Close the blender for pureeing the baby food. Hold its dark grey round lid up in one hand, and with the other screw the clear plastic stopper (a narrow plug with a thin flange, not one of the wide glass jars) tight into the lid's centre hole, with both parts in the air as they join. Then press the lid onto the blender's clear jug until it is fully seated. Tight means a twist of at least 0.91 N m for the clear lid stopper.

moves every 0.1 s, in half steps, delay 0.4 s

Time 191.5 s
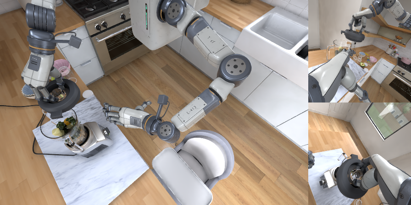C559 R419610320494600500465498406028t515523624i525566626m506567625r490543556l478542551e416565411 L478631325476552582597517517096t515537606i521370607m504369608r488369604l469375583e561586324

R495506487498502501500t502529490i496482493m500487495
R498500497498502501500t502523494i496485495m500490497
R500498500t502523493
hold
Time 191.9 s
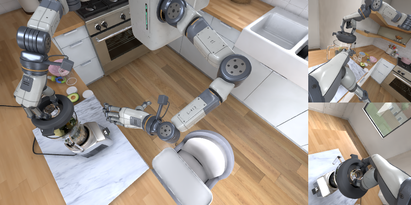C559 R414616309493600501462498408028t515523624i525566626m506567625r490543556l478542551e426571400 L478631325476552582597517517096t515537606i521370607m504369608r488369604l469375583e561586324

hold
R501504497
R501510493498500501500
R502516492
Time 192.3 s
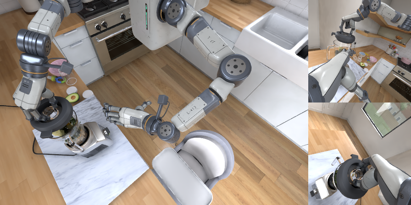C559 R414617308493600500461497408029t515523624i523566626m505567625r490543556l478542551e428572398 L478631325476552582597517517096t515537606i521370607m504369608r488369604l469375583e561586324

R502516492
R501516495
R501514497
hold
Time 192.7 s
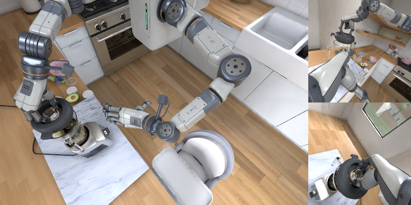C559 R414618307492600499461496408029t515522624i523566626m505567625r490543556l478542551e429572398 L478631325476552582597517517096t515537606i521370607m504369608r488369604l469375583e561586324

Rt501524493
hold
hold
hold
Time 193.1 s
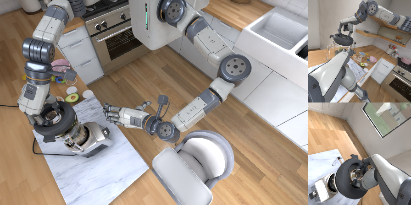C559 R414622306492600499461496408029t515522624i523566626m505567625r490543556l478542551e430574397 L478631325476552582597517517096t515537606i521370607m504369608r488369604l469375583e561586324

R500504500
R499510498
R500512500
R500510500
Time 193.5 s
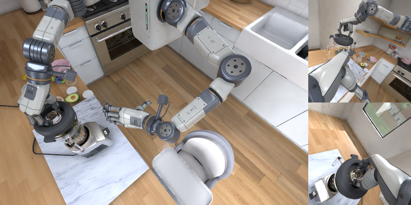C559 R414621306492600499461496408029t515522624i523566626m505567625r490543556l478542551e430575397 L478631325476552582597517517096t515537606i521370607m504369608r488369604l469375583e561586324

R498510501
R500508500
R500504500
hold
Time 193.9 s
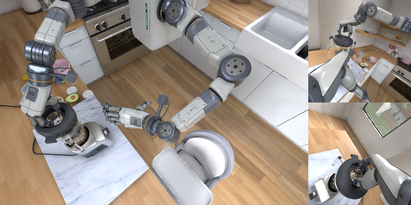C559 R414624306492600499461496408029t515522624i523566626m505567625r490543556l478542551e430575396 L478631325476552582597517517096t515537606i521370607m504369608r488369604l469375583e561586324

hold
hold
R500502500
R503506501
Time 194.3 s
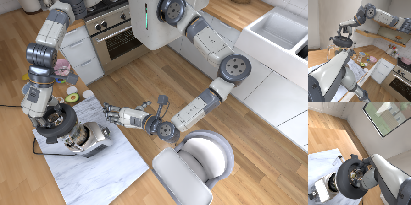C559 R414625306492600499461496408029t515522624i523566626m505567625r490543556l478542551e430576396 L478631325476552582597517517096t515537606i521370607m504369608r488369604l469375583e561586324

R503512501
R500514500
R500516500t501526493m501490496
R500520500t502529491i498483494m501488495
R500524500t502532490i498481494m500487495
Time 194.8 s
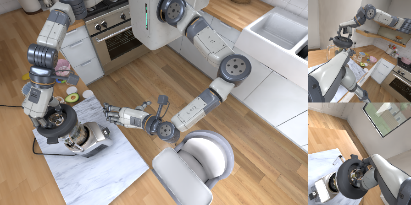C559 R414626306492600499461496408029t514522624i523566626m505567625r490543556l478542551e430577397 L478631325476552582597517517096t515537606i521370607m504369608r488369604l469375583e561586324

R500526500t503533488i497481493m500486494
R500528500
Rt504533488i498483494
R500528500
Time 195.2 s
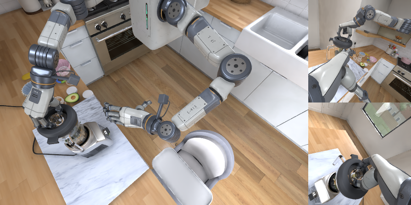C559 R414627306492600499461496408029t514522624i524566625m506567625r490543556l478542551e431577396 L478631325476552582597517517096t515537606i521370607m504369608r488369604l469375583e561586324

hold
hold
hold
R501510497
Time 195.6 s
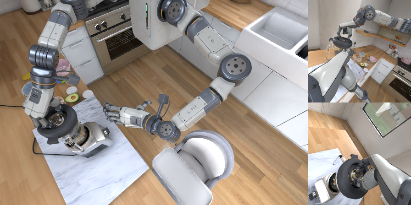C559 R414627306492600499461496408028t514523624i524566625m506567625r490543556l478542551e431577396 L478631325476552582597517517096t515537606i521370607m504369608r488369604l469375583e561586324

R501516497
R502514499
R503510501
R502506499
R502502499
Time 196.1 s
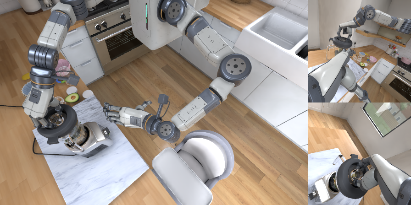C559 R414627306492600499461496408028t515523624i525566625m506567624r490543556l478542551e431577396 L478631325476552582597517517096t515537606i521370607m504369608r488369604l469375583e561586324

R502500499
hold
hold
hold
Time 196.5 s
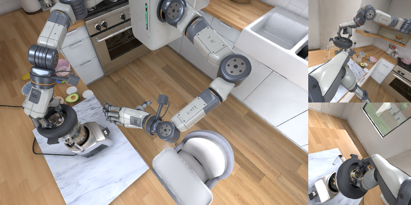C559 R414627306492600499461496408028t515523624i525566625m506567624r490543556l478542551e430577396 L478631325476552582597517517096t515537606i521370607m504369608r488369604l469375583e561586324

R502498499
R502494499
hold
hold
Rt502526493i497487497m500490497
Rt502524494i497488497
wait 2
R501494502
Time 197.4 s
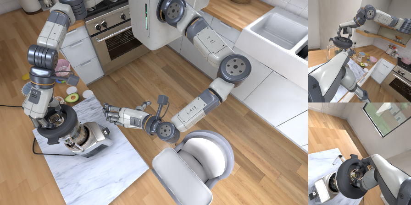C559 R414626306492600499461496408028t515523624i525566626m506567625r490543556l478542551e430577396 L478631325476552582597517517096t515537606i521370607m504369608r488369604l469375583e561586324

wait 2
R503490501
R503488501
Rt502525492i497486495
Rt502528491i497485495m500487495
R500490500t502531489i496483494m500485494
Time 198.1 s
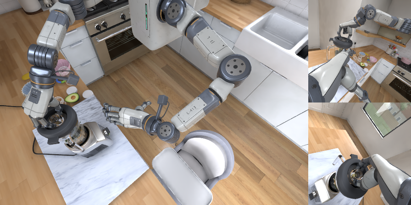C559 R414626306492600499461496408029t515523625i525566626m506568625r490543556l478542551e430577397 L478631325476552582597517517096t515537606i521370607m504369608r488369604l469375583e561586324

Rt503533488
hold
Rt503532488i497482494
hold
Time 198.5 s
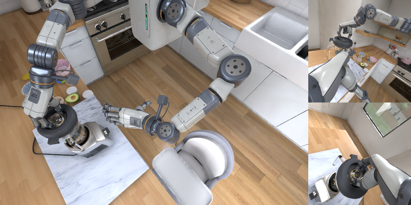C559 R414626306492600499461497408029t515523624i525567626m506568625r490543556l478542551e430577397 L478631325476552582597517517096t515537606i521370607m504369608r488369604l469375583e561586324

hold
R502494503497500499500
R500494504496500498500
R500498504
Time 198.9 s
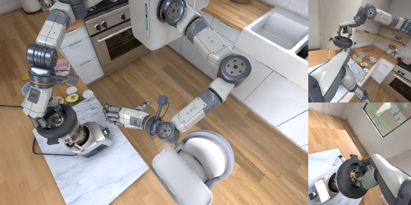C559 R414626306492600499461496408028t515524624i525567626m506568625r490543556l478542551e430576396 L478631325476552582597517517096t515537606i521370607m504369608r488369604l469375583e561586324

R501500502
R501502502
R501504502
R501504502t502525492i497487495m499488495
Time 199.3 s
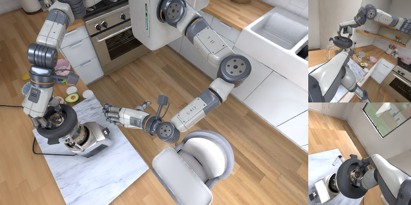C559 R414626306493600498461495408028t515524624i525567626m506568625r490543556l478542551e429577397 L478631325476552582597517517096t515537606i521370607m504369608r488369604l469375583e561586324

Rt502523493i497488496m499489496
R502504499
Rt503525493m500489496
Rt502521495i498490498m500491497
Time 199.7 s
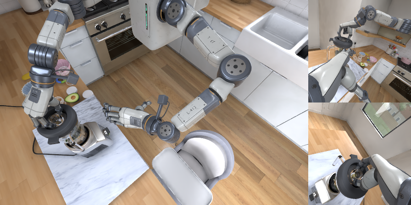C559 R414626306493600498461495408028t515524624i525566626m506568625r490543556l478542551e429577398 L478631325476552582597517517096t515537606i521370607m504369608r488369604l469375583e561586324

Rt501507499i499497499m500497499
R502502499t500499500i500501500m500501500
Rt500497500i500503500m500503500
Rt500495500i500505500m500505500
Rt501496500i500507500m501506500r500498504l500498504
Rt502497500i499504500l500499503
Rr500498507l501498506
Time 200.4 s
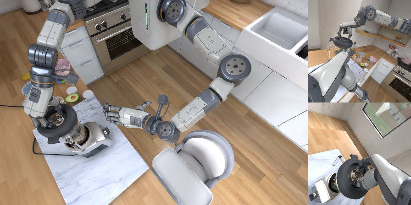C559 R414626306493600498461495408031t514522624i525567626m505568625r490543556l478542551e429577398 L478631325476552582597517517096t515537606i521370607m504369608r488369604l469375583e561586324

R498502501m501504501r500500504l501499503
Rt502499501r500500504l500500503
R500500500l500500502
R500500500t502500501r500500502
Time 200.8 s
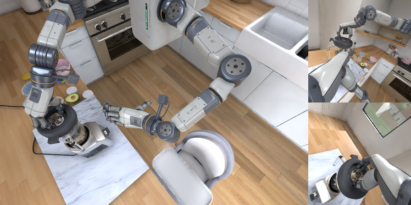C559 R414627306493600498461495408039t514519624i524574626m506573625r490541559l478540553e429577398 L478631325476552582597517517096t515537606i521370607m504369608r488369604l469375583e561586324

R500498500m500503500r500500502
R500494500t501500500l501500501
R500486500t500501499r500499501
R501472502t499501499m500499500
R500460504m500497500
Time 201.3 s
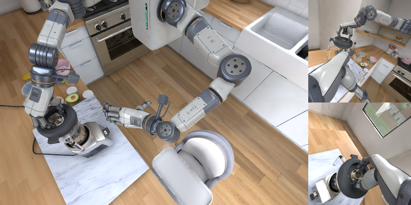C559 R414626307493600498461495408041t515518625i524574626m507575625r490541564l478540558e428577398 L478631325476552582597517517096t515537606i521370607m504369608r488369604l469375583e561586324

R502454515
R502454529
R506460552
R510466575
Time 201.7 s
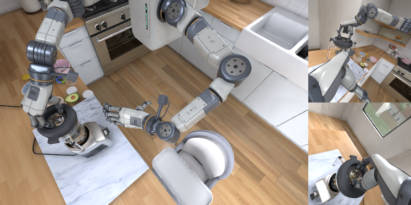C559 R414623307494600498461495408041t516519624i524574626m507577625r490540566l479539559e428575398 L478631325476552582597517517096t515537606i521370607m504369608r488369604l469375583e561586324

R513474592
R515478599
R517480603
R516480601
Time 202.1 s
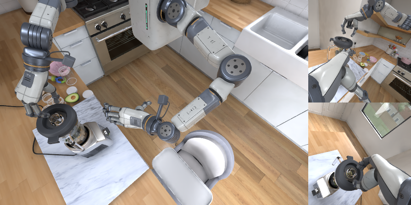C559 R415614313493600497461495408039t516520624i524574626m507574625r490540566l479540559e421569405 L478631325476552582597517517096t515537606i521370607m504369608r488369604l469375583e561586324

R514480593
R513484580
R508490555
R504494532
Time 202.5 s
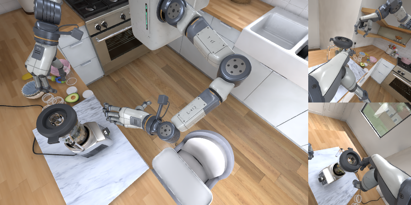C559 R419608334493600497461495408039t516520624i524574626m507574625r490540566l479540559e409563423 L478631325476552582597517517096t515537606i521370607m504369608r488369604l469375583e561586324

R502496515
hold
hold
hold
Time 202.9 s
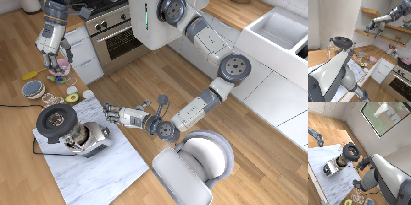C559 R421605351493600497461495408039t516520624i524574626m507574625r490540566l479540559e404561437 L478631325476552582597517517096t515537606i521370607m504369608r488369604l469375583e561586324

hold
R502502499
R499504498
R499504498
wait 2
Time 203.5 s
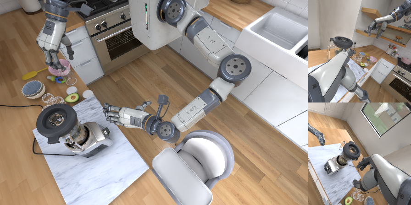C559 R422604353494600498461495408039t516520624i524574626m507574625r490540566l479540559e404560438 L478631325476552582597517517096t515537606i521370607m504369608r488369604l469375583e561586324

hold
hold
hold
hold
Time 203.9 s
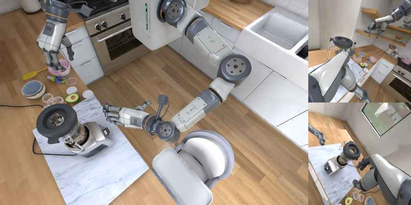C559 R421605353494600498461496408039t516520624i524574626m507574625r490540566l479540559e404561438 L478631325476552582597517517096t515537606i521370607m504369608r488369604l469375583e561586324

hold
hold
hold
hold
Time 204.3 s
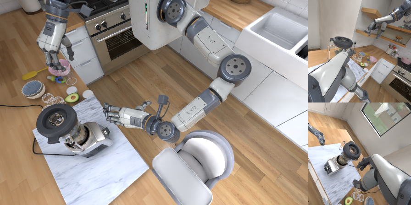C559 R422605353494600498461496408039t516520624i524574626m507574625r490540566l479540559e404561438 L478631325476552582597517517096t515537606i521370607m504369608r488369604l469375583e561586324

hold
hold
hold
hold
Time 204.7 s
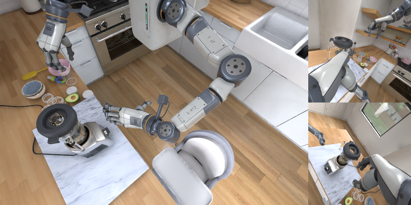C559 R422605353494600498461495408039t516520624i524574626m507574625r490540566l479540559e404561438 L478631325476552582597517517096t515537606i521370607m504369608r488369604l469375583e561586324

done
